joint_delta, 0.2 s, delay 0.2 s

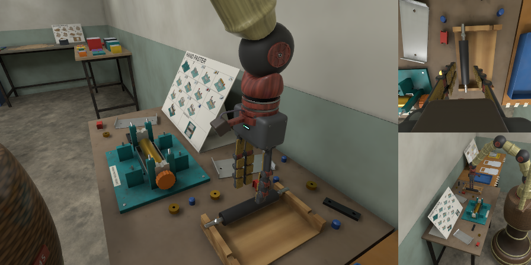R joints -10 28 31 87 0 33 -13, 612 105 95, 1 0 -100, 39 -92 0, 46. Torso joints 269. Base. Camera 484 -253 433, 5 87 -49, 100 -7 -3

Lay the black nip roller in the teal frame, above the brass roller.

R500526509487500479500500 B500500500
